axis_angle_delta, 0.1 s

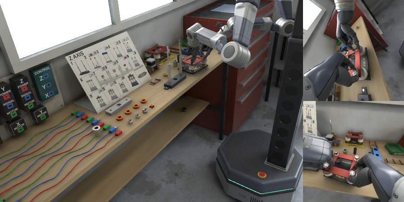R 386 55 79, 9 52 -85, 98 -18 0, 6, tips 14 32 125, 15 61 126, 7 45 63, -10 42 56, -22 42 51. L 400 157 80, 22 7 -97, -33 94 0, 6, tips 14 -31 125, 16 -60 126, 6 -45 63, -10 -42 56, -22 -42 51. Base. Camera -336 1414 698, 56 -65 -51, -79 -61 -8

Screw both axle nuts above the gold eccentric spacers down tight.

right position: 0.1 0.0 0.0; rotation: 0.00 0.00 1.00 14.7; gripper: 1.0; thumb: 0.0 -0.4 0.0; index: 0.0 0.3 -0.1; middle: 0.0 0.0 0.0; ring: 0.0 0.0 0.0; little: 0.1 0.0 0.0
left position: 0.0 -0.1 0.0; rotation: 0.03 -0.01 1.00 13.7; gripper: 1.0; thumb: 0.1 0.2 0.0; index: -0.1 -0.4 0.0; middle: 0.0 0.0 0.0; ring: 0.0 0.0 0.0; little: 0.1 0.0 0.0
base: 0.0 0.0 0.0
